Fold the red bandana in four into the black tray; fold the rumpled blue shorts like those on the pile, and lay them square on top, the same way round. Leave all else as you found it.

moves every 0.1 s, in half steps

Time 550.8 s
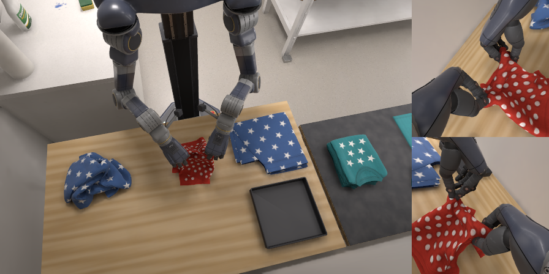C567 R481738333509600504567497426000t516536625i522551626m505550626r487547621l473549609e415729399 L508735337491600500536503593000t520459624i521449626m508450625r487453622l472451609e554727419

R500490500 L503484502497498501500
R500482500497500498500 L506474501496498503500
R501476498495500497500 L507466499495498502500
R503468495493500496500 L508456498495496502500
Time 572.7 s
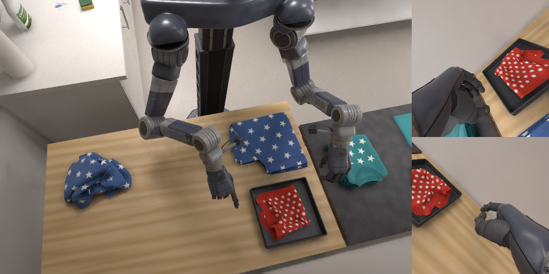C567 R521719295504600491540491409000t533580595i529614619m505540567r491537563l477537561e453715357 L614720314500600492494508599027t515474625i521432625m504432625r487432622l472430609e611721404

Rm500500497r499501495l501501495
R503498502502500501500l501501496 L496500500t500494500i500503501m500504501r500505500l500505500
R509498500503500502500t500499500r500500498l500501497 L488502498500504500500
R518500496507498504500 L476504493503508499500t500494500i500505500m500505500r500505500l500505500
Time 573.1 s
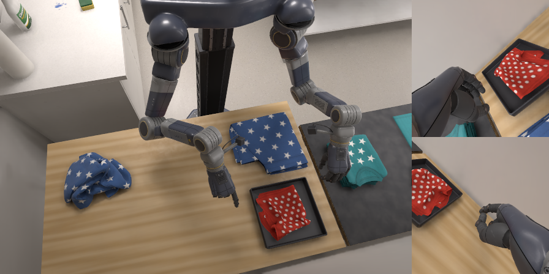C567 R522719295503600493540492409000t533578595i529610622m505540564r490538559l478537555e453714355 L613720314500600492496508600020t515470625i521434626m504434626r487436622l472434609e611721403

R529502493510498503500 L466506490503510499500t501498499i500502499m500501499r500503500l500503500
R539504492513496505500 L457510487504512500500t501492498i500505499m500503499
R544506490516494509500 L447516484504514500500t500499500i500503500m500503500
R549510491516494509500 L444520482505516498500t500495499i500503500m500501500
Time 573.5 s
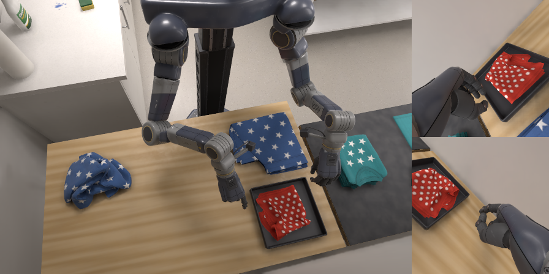C567 R530720294498600503543503410000t533578594i529610622m505540564r490537559l478538555e459708347 L604723311500600495505505600010t515464624i521439625m504438625r487438622l472437609e610720400

R549514491517496507500 L445524483505516498500t501487496i500507498m500503499
R547518490515496506500 L447528484504514500500t500503500i500500501m500501500
R544520490514494508500 L448532482503514499500i500498501
R540524490514494508500 L451536482503514499500
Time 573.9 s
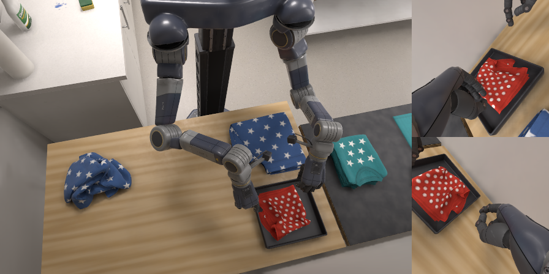C567 R540724292492599515545517413000t533578594i529610622m505540564r490537559l478538555e469702340 L592730306500600499516501599008t515463623i521440626m504440625r487438622l472437609e607720397

R538528489512496507500 L456540484502512501500
R535534487512496507500 L460546485500510500500t500501501
R531542490510496506500 L465550485500510500500e493504501
R525548491510496503500 L471552486500508500500
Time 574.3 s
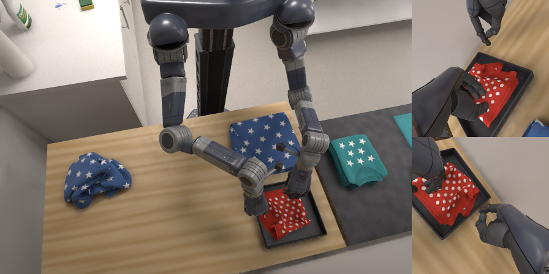C567 R548732289486596524547528416000t533578594i529610622m505540564r490537559l478538555e478698337 L584740302500600500525500597012t515467624i521440626m504440625r487438622l472437609e605721396

R520556493507498504500e526494499 L476554489498506499500
R515554494505498503500 L480552491498506499500
R509548496503498502500 L486544492
R508538498502498501500 L491534495
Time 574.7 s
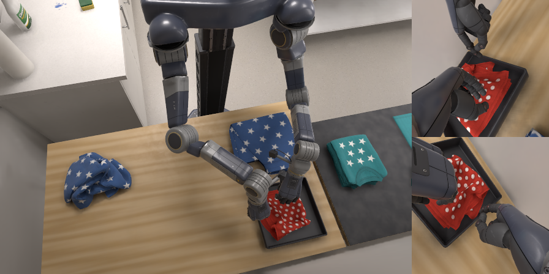C567 R551744287483594529548534419000t533578594i529610622m505540564r490537559l478538555e483698338 L580751300501600500529500596012t515467625i521440626m504440625r487438622l472437609e602722397

R505526498 L495524497
R502514501500500500500 L496514500499502502500
hold
L499498502500500500500
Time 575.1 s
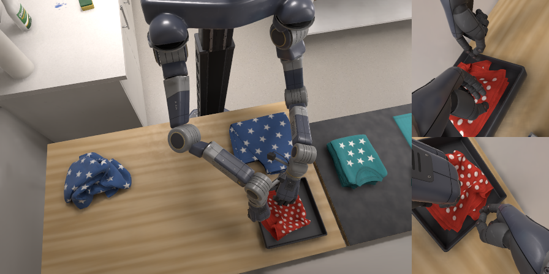C567 R552748287482594530548535419000t533578594i529610622m505540564r490537559l478538555e485698338 L579755299500600500529500596012t515467625i521440626m504440625r487438622l472437609e602723398

hold
hold
R497506501 L498504503
R498516499 L495512504
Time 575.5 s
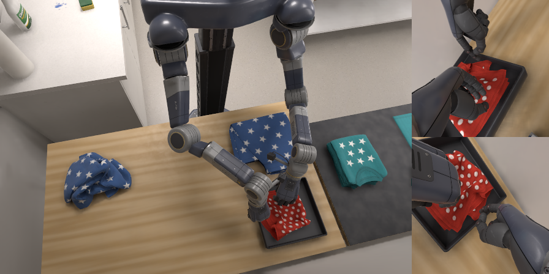C567 R552748287482594529548534419000t533578594i529610622m505540564r490537559l478538555e485698338 L579755299500600500529500596012t515467625i521440626m504440625r487438622l472437609e602723398

R500524500 L495516504
R500528500 L494512503
R499526502 L494508503
R500514500 L496504503
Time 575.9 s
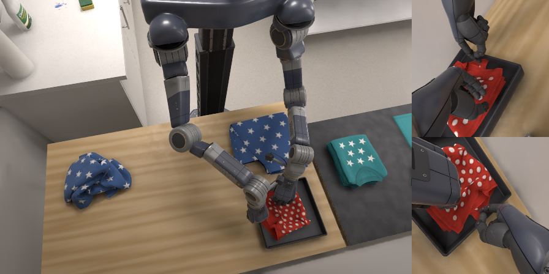C567 R552754287482594530548535419000t533578594i529610622m505540564r490537559l478538555e485700340 L578758300500600500529500596012t515467625i521440626m504440625r487438622l472437609e601724399

R500506500 L499504502
R500506500 L499504502
R499506502 L499504502
R498506503
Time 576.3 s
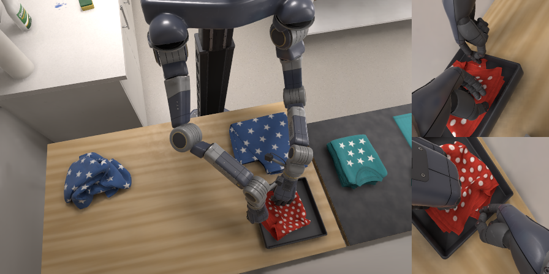C567 R553756286482594529548534419000t533578594i529610622m505540564r490537559l478538555e486700340 L578759300500600500529500596012t515467625i521440626m504440625r487438622l472437609e600724399

R498506503
R496508503 L499502502
R496506503
Ri500500499 L499504502
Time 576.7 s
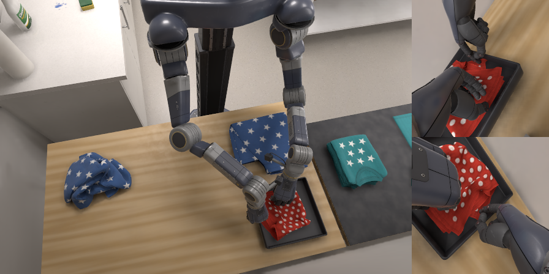C567 R553756286483594528548533419000t533578594i529610622m505540564r490537559l478538555e486700340 L578759300500600500529500596012t515467625i521440626m504440625r487438622l472437609e600724399

hold
hold
L501502503
hold
Ri499501500
Lt500501500
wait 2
R497506505i500500501
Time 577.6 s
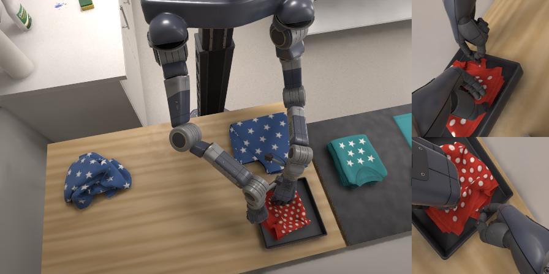C567 R553756286483594528548533419000t533578594i529610621m505540564r490537559l478538555e486700340 L578760300500600500529501596012t515467625i521440625m504440625r487438622l472437609e600724399

R497506510
R494506515
R495506518 L499500502i501499500
R496506516
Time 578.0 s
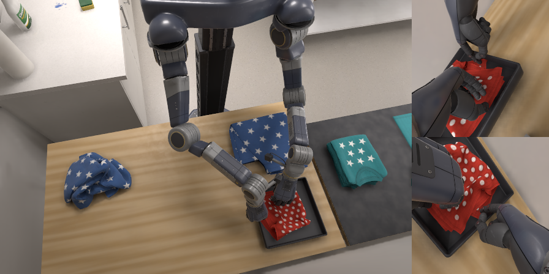C567 R552756287484595528548533419000t533578594i528612621m505540564r490537559l478538555e484702341 L578760300500600500529500596012t515467625i521440625m504440625r487438622l472437609e600724399

R496506516 L499502502
R495506518i500497501
R495506518i500496501 Li500499500
R493506517
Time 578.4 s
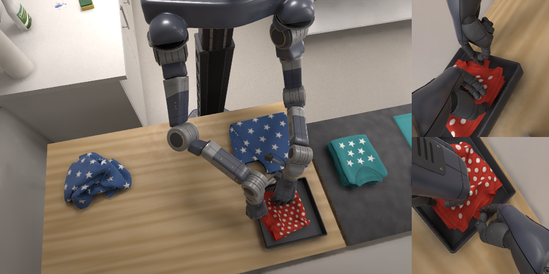C567 R552756290484595528548533419000t533578594i528612621m505540564r490537559l478538555e483703342 L578760300500600500529500596013t515467625i522439625m504440625r487438622l472437609e600724399

R493506517i500496501 Lt500499500
R495506513 Li499499500m500499501
R497506510
hold
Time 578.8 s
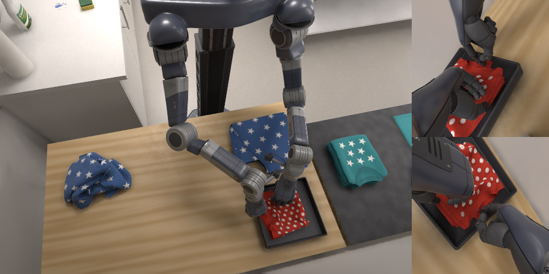C567 R552756292483595528548533419000t533578594i528610621m505540564r490537559l478538555e482704342 L578760300500600500529500596012t515467625i521439625m504440625r487438622l472437609e600724399

hold
Li500500501
R495506509i501497501
R495504513
R494504515
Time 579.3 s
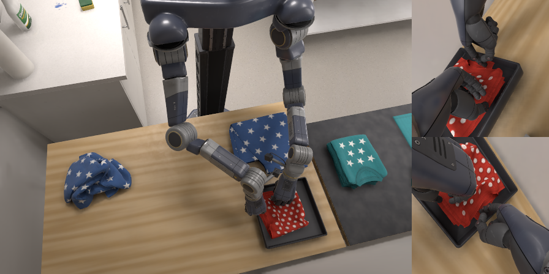C567 R551756293483594528548533419000t533578594i529609621m505540564r490537559l478538555e482705343 L578759300500600500529500596012t515466625i521440626m504440625r487438622l472437609e600724399

R494504515 Li501500500
R494504515
R496506516
R496506516i499498501 Li500499500
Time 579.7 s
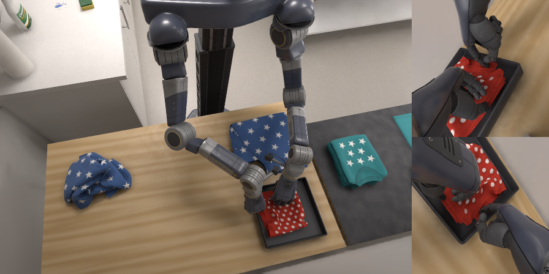C567 R551756295483594528548533419000t533578594i529609621m505540564r490537559l478538555e480706344 L578760300500600500529500596012t515466625i521440625m504440625r487438622l472437609e600724399

R496506516
R496506516
R496506516
R494506515
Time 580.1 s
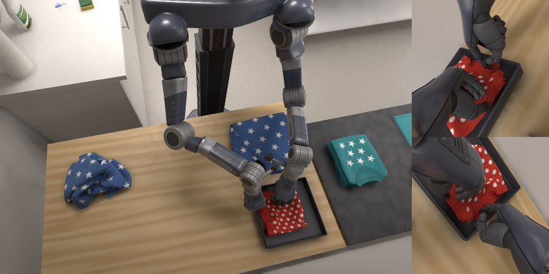C567 R551756298484595528548533419000t533578594i528610621m505540564r490537559l478538555e479708345 L578760300500600500529500596012t515466625i521440625m504440625r487438622l472437609e600724399

R494506515 L499504502
Lm500498500
Lt500501500
hold
Ri500496501
Li500498500m500499501
R497504505 L501502503
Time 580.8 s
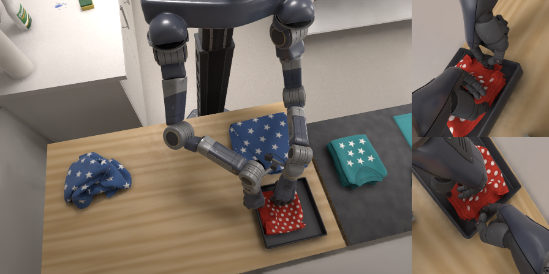C567 R550756299484595528548533419000t533578594i529609621m505540564r490537559l478538555e479708345 L578760300500600500529500596013t515467624i521440625m504439625r487438622l472437609e600724399

R497496505 L501496503
R498486503 L501486503
R497468501502498501500i500499501 L502472501i500500501m500500501
R497452501500498500500i500502500 L502458501i500501500m500501500
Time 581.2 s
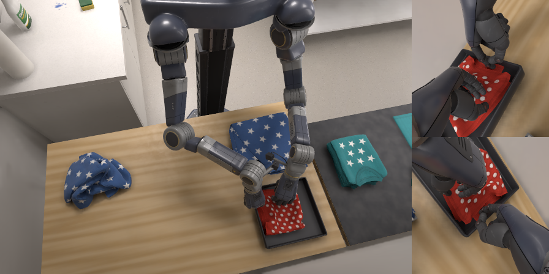C567 R550752299482594529549534420000t533578594i529607622m505540564r490537559l478538555e479707344 L578756300500600500529500596014t515467624i521438626m504438626r487438622l472437609e601724398

R495440502497500498500i500503499 L507446504
R492432502495500497500 L509436508500498500500m500501499
R480434503493502496500 L516436516500496500500
R469440503490504494500 L524438523497492501500
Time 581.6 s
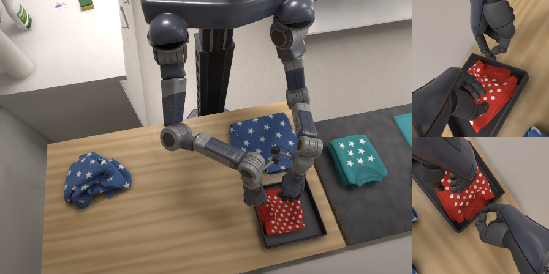C567 R547738299485596525549529417000t533578594i529610621m505540564r490537559l478538555e477706343 L581743302500600499527501596013t515467625i521439625m504439625r487438622l472437609e603722397

R458446506488506493500e461504504 L531442531496488500500
R451450509486508492500 L531448538496486500500
R447454509486508492500 L532452541497486501500
R444458510485510494500 L533454544497486501500
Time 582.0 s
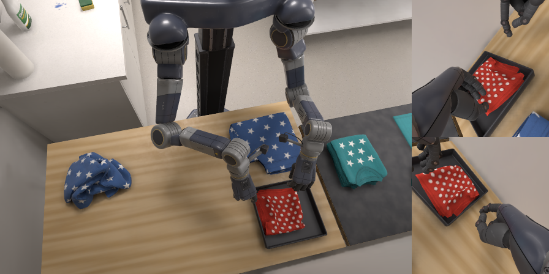C567 R538728300492598516546518413000t533578594i529610621m505540564r490537559l478538555e467708345 L587733309500600496518504598013t515467625i521439625m504439625r487438622l472437609e604723401

R441464511485510494500 L532456545497488501500
R439468514487508495500 L530460549500488500500
R438470520489508496500 L525464553500488500500
R438474525489510496500 L522466556500488500500e505504519
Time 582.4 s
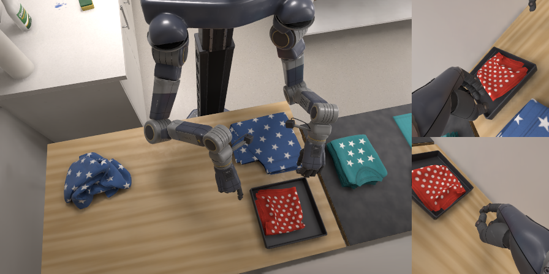C567 R524720303498600504539505408000t533578594i529610621m505540564r490537559l478538555e459713352 L595723320500600494507506600013t515467625i521439625m504439625r487438622l472437609e603725405

R436478528490510497500 L521472557502490501500
R439482530492508498500e468518537 L518476558503490499500
R446486527494508499500e471514536 L514482553501492498500
R454490525497506498500e479516534 L510486544500494500500
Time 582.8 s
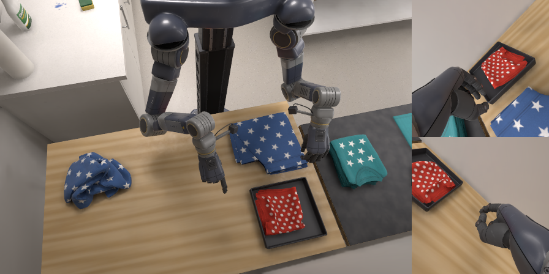C567 R511717308500600498533498406000t533578594i529610621m505540564r490537559l478538555e452717361 L598718332500600495500505600013t515467625i521439625m504439625r487438622l472437609e602726410

R467494518497504498500 L506492533500496500500
R479498513 L505494524
R489498508 L503498511502498501500
hold
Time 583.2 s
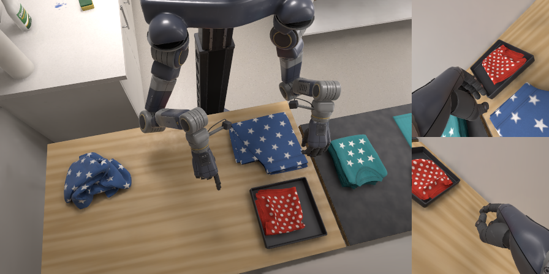C567 R507716311501600497532497405000t533578594i529610621m505540564r490537559l478538555e450720365 L599717336500600495498505600013t515467625i521439625m504439625r487438622l472437609e601727412

hold
R499500502500502500500 L499498502
R499500502
hold
hold
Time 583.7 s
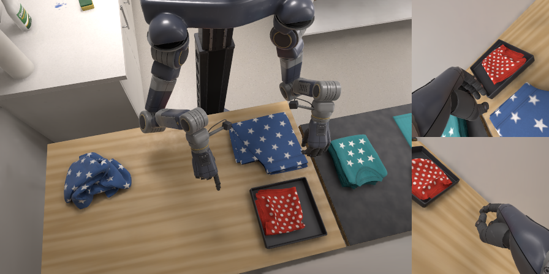C567 R507716310501600497531497405000t533578594i529610621m505540564r490537559l478538555e450720365 L599717336500600495498505600013t515467625i521439625m504439625r487438622l472437609e601727412

hold
hold
R502500501 L502500501
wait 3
B499497500
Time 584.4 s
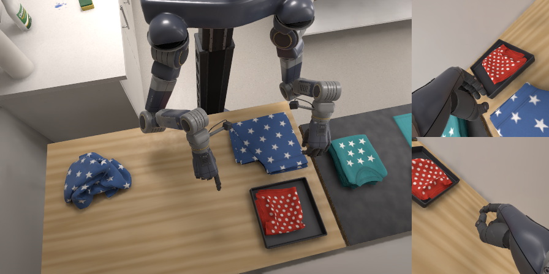C567 R508716310501600497531497405000t533578594i529610621m505540564r490537559l478538555e450720365 L599717336500600495498505600013t515467625i521439625m504439625r487438622l472437609e601727412

B498486500
B495472500
B493458500
B491449500
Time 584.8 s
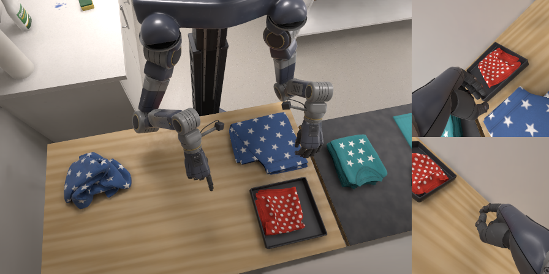C567 R498716310500600497531497405000t533578594i529610621m505540564r490537559l478538555e439720365 L590718335499600495498505600013t515467625i521439625m504439625r487438622l472437609e590727412

L490496501499500497500 B490443500
B489443499
B490447499
B492455500
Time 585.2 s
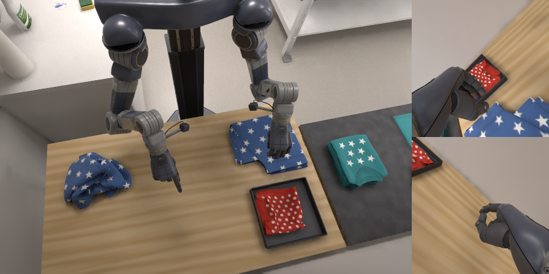C567 R470716308501600497531497405000t533578594i529610621m505540564r490537559l478538555e414720364 L562717334501600495498505600013t515467625i521439625m504439625r487438622l472437609e565727410

B494465500
B496479500
hold
hold
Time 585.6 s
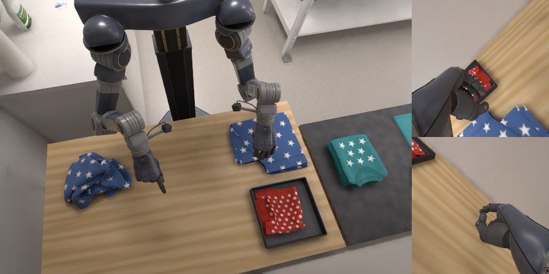C567 R460716308501600497531497405000t533578594i529610621m505540564r490537559l478538555e404720363 L552717333501600495498505600013t515467625i521439625m504439625r487438622l472437609e555727410

hold
hold
hold
hold
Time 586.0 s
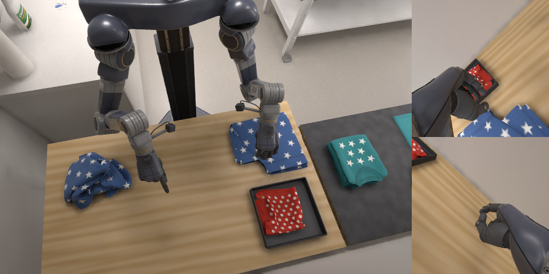C567 R462716308501600497531497405000t533578594i529610621m505540564r490537559l478538555e404720363 L554717334500600495498505600013t515467625i521439625m504439625r487438622l472437609e555727410

L496498503
hold
hold
hold
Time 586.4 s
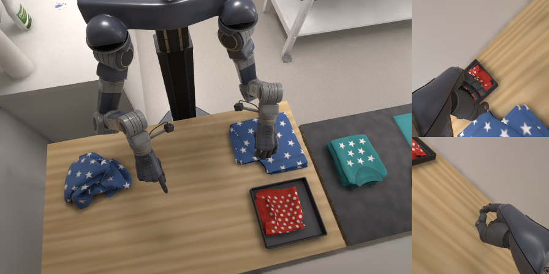C567 R461716308501600497531497405000t533578594i529610621m505540564r490537559l478538555e404720363 L553717334500600495498505600013t515467625i521439625m504439625r487438622l472437609e555727410

Rt499490511i499499501m500499507r500499502
Rt496468526i496498502m500503530r500497518l501496508
Rt489433530i494497502m499527553r498514549l501500532
Rt487426517i494497502m499559550r497556558l497528551
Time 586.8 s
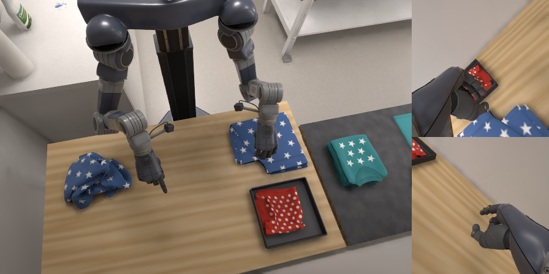C567 R461716308501600497531497405016t529545621i525608623m505544598r490534584l480533568e404720363 L553717334500600495498505600013t515467625i521439625m504439625r487438622l472437609e555727410

Rt486443502m499555528r497570539l491565538
Rm500533506r499553510l494563513
Rt496489497m500517499l498537494
Rr500507498
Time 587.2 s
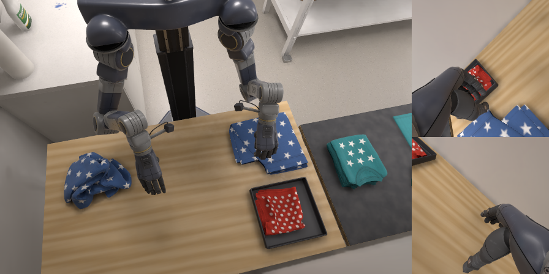C567 R461716308501600497531497405096t515489623i521606624m504601625r487605622l472600605e404720363 L553717334500600495498505600013t515467625i521439625m504439625r487438622l472437609e555727410

Rm500506500l500505497
Rr500501500
R497498501t500505501i500494501m500493500r500493500l500496502
R491496495500498500500t500512501i500488501m500488500r500487500l501492504
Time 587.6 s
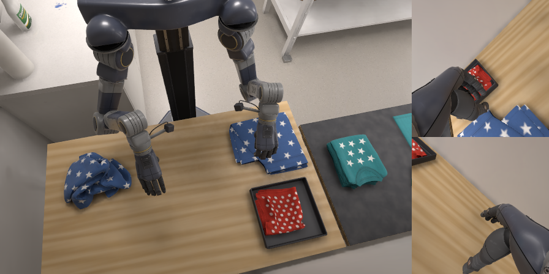C567 R461716308501600497531497405096t515489623i521604625m504604625r487605621l472603603e404720363 L553717334500600495498505600013t515467625i521439625m504439625r487438622l472437609e555727410

R482496487500496500500t500515501i500486501m500488500r500488500
R469494478500492500500t500513500i500488500m500488500r500488500l500495502
R460492469502488501500t500511500i500489500m500488500r500488500l500492503
R451492461502486501500t500508500i500496500m500498500r500493500l500492503
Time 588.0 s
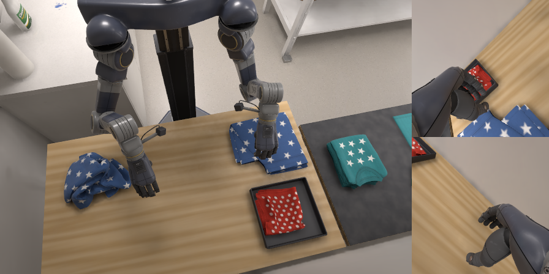C567 R456715304501600498535498406069t515505624i521588625m504590625r487590621l472595607e401718363 L553717334500600495498505600013t515467625i521439625m504439625r487438622l472437609e555727410

R444494457502484501500t500501500m500499500r500499500l500493502
R440496455502482501500t500505500i500497500m500498500r500499500l500495501
R440496455500480500500t501519498i500489499m500493499
R439496457500478500500t500501500i500498500m500497500r500498500
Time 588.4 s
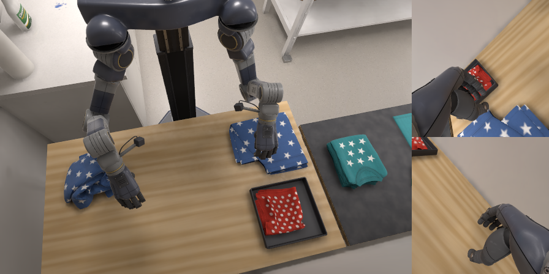C567 R443714293500600500549500413051t515516624i521581625m504584625r487584621l472585610e395715362 L553717334500600495498505600013t515467625i521439625m504439625r487438622l472437609e555727410

R441496458500478500500m500499500e469474490
R440498460500476500500e470472488
R438500459500476500500e474472485
R440504460500474500500
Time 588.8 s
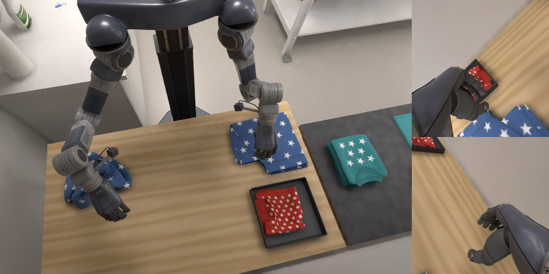C567 R429714283500600500564500423057t515511624i521583625m504583625r487584621l472585610e389709359 L553717334500600495498505600013t515467625i521439625m504439625r487438622l472437609e555727410

R439506461500472500500
R439508461498472499500
R441510462497470501500
R442514465499470502500
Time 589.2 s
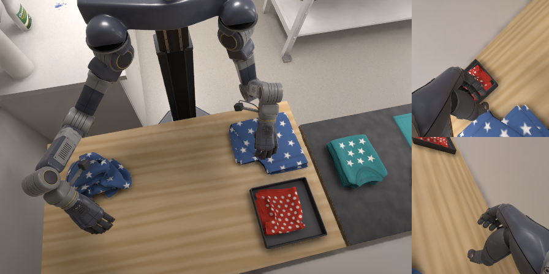C567 R417716275501600500577499436057t515511624i521583625m504583625r487584621l472585610e386702354 L553717334500600495498505600013t515467625i521439625m504439625r487438622l472437609e555727410

R443516466499470502500
R447518468500468500500
R450518470500470500500
R455516475499474502500
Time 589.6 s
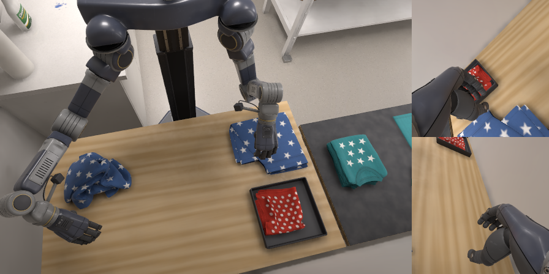C567 R404720266501600501591500458057t515511624i521583625m504583625r487584621l472585610e385691346 L553717334500600495498505600013t515467625i521439625m504439625r487438622l472437609e555727410

R464514482499478502500
R476510489499484502500
R485504494497490501500
hold
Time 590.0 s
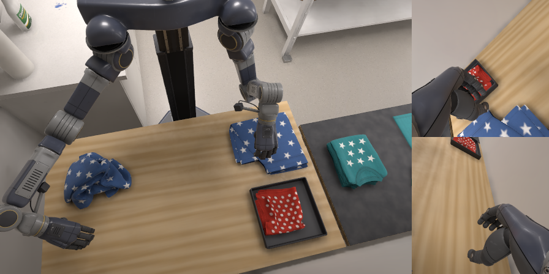C567 R398723263500600500596500471057t515511624i521583625m504583625r487584621l472585610e387683340 L553717334500600495498505600013t515467625i521439625m504439625r487438622l472437609e555727410

R499498502500500500500
hold
hold
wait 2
R503498504
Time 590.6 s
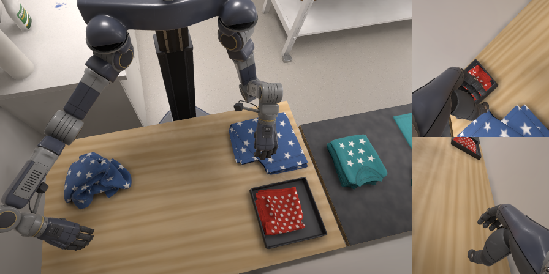C567 R398723263500600500596500471057t515511624i521583625m504583625r487584621l472585610e387683340 L553717334500600495498505600013t515467625i521439625m504439625r487438622l472437609e555727410

hold
hold
hold
B505500500
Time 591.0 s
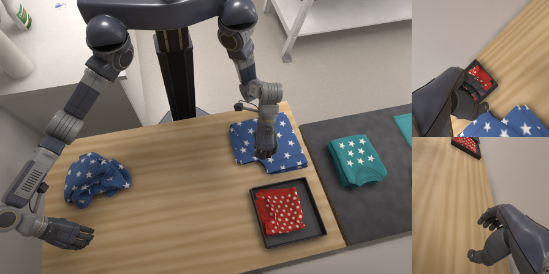C567 R398723263500600500596500471057t515511624i521583625m504583625r487584621l472585610e387683340 L553717334500600495498505600013t515467625i521439625m504439625r487438622l472437609e555727410

B517499500
B529499499
R504504493 B536499499
B534499500
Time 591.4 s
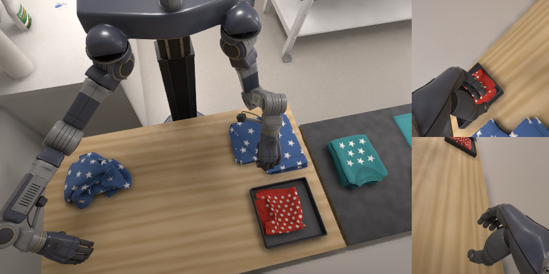C567 R400723250500600500596500470057t515511624i521583625m504583625r487584621l472585610e389683330 L555717321500600495498505600013t515467625i521439625m504439625r487438622l472437609e557727399

B526499500
B512499500
hold
hold
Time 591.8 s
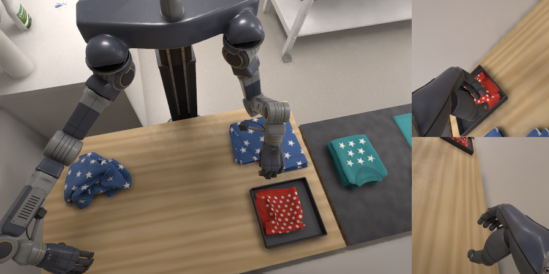C567 R401723245500600501596500470057t515511624i521583625m504583625r487584621l472585610e390684323 L556717316500600495498505600013t515467625i521439625m504439625r487438622l472437609e558727393

hold
hold
hold
hold
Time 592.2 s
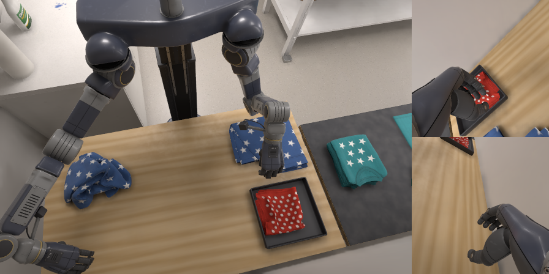C567 R401723245500600500596500470057t515511624i521583625m504583625r487584621l472585610e390683323 L556718316500600495498505600013t515467625i521439625m504439625r487438622l472437609e558727393

hold
hold
hold
R502498513499498497500t500504500i500497500m500497500r500497500l500498500
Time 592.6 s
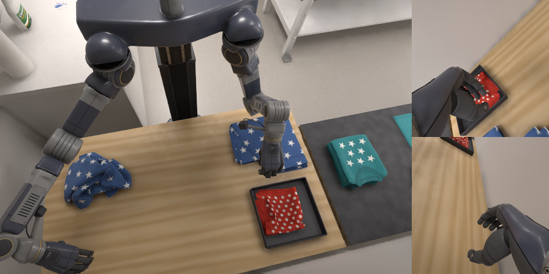C567 R401723246501600500596499471057t515511624i521583625m504583625r487583621l472585610e390683323 L556717317500600495498505600013t515467625i521439625m504439625r487438622l472437609e558727393

R505500524500494496500t500505500i500495500m500495500r500495500l500496500
R504502539501490494500t500505500i500495500r500495500
R504504555501488489500t500504500i500495500m500495500r500495500l500497500
R506508567502484485500t500504500i500496500m500496500r500496500l500497500
